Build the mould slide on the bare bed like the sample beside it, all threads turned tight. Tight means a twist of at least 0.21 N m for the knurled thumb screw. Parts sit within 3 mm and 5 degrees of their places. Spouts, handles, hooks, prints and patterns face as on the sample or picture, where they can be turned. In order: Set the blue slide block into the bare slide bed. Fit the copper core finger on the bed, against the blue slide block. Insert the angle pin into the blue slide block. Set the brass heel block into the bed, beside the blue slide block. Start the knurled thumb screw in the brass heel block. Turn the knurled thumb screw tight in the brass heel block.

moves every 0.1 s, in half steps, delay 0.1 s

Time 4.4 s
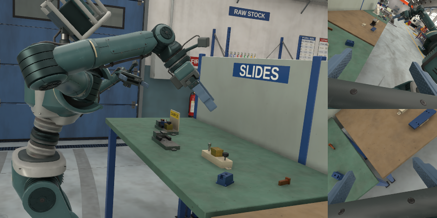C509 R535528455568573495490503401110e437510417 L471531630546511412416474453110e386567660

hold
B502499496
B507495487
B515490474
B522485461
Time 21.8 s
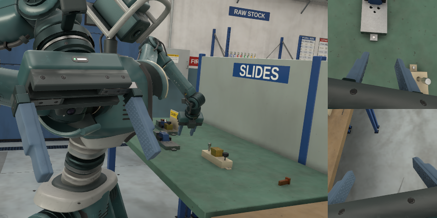C509 R488528325545573448422503437110e393510369 L533588620488582556598500520050e485490598

hold
L517500488500506500500
L537502474500514500494
L562504459500522500500
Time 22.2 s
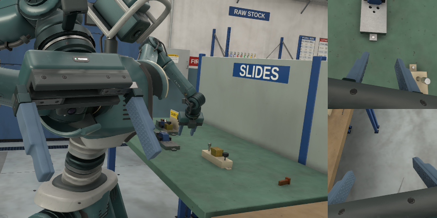C509 R488528325545573448422503437110e393510369 L534588619489582556598500519050e486491598

L576504447500526500500
L583506440500530500500
L586506439500530500500
L588506438500530500500
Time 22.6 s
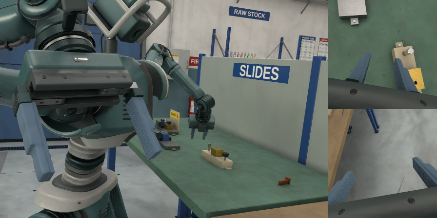C509 R488528325545573448422503437110e393510369 L549589608500582557600500500044e494498601

L588506438502532499500
L586506439502532499500
L586506439499530498500
L588506436499530498500
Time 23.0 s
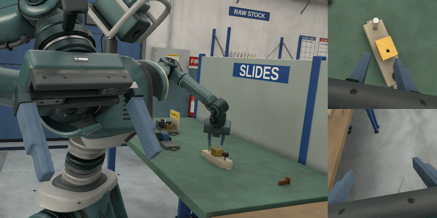C509 R488528325545573448422503437110e393510369 L568590595513582556597501477044e505513602

L588508436500530500500
L586508437500532500500
L586508437501532497500
L586508437501530497500
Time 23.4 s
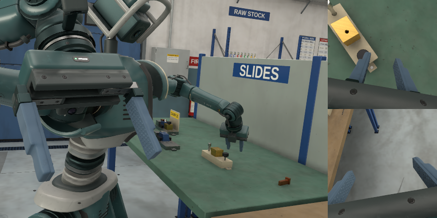C509 R488528325545573448422503437110e393510369 L587592581525582551590501456044e516531599

L588510436500530500500e555560457
L586510437500530500500e552546456
L585512435499532498500
L585516435499532498500
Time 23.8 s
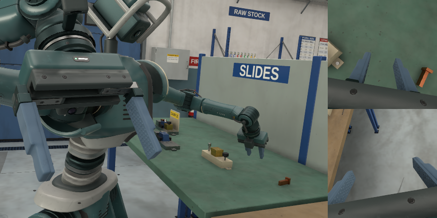C509 R488528325545573448422503437110e393510369 L606594567535582545577501437044e528545590

L584516438501530497500
L579522442501528497500
L572526446499526498500
L550528461500520500500
